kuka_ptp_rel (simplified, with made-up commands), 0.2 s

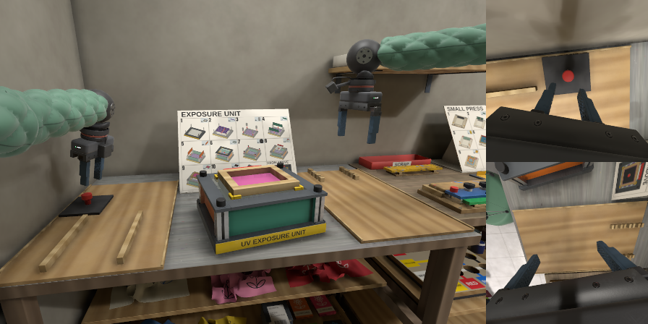R joints 39 74 -49 110 75 -86 -43, 653 -524 216, 0 0 -100, 97 -26 0, 110. L joints 59 8 -49 46 30 -85 73, 1047 122 99, 16 17 -97, 72 -69 0, 42. Torso joints 828. Base. Camera 213 161 353, 80 -54 -28, -56 -83 0

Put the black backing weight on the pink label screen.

R: PTP_REL {A1 -0.03, A2 0.07, A3 0.01, A4 0.10, A5 0.01, A6 0.03, A7 0.05}
L: PTP_REL {A1 1.26, A2 -1.64, A3 0.37, A4 -6.15, A5 -0.87, A6 2.98, A7 0.57}
